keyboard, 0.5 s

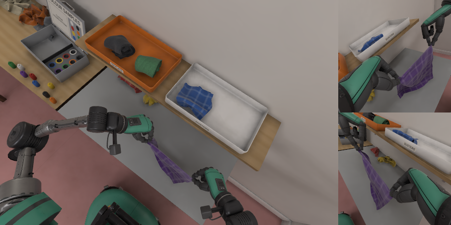R 175 699 45, -40 91 11, 12 -6 99, 0, tips 15 41 125, 17 50 125, 6 45 63, -10 43 56, -22 42 51. L -4 670 178, 24 95 -21, -90 13 -42, 0, tips 16 -39 125, 17 -52 126, 6 -45 63, -10 -43 56, -22 -42 51. Base. Camera 978, 10 91 40, 99 -11 0

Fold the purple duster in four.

R> d11 r14 s6 i2 e3 l6 L> d2 f14 s7 k2 q6
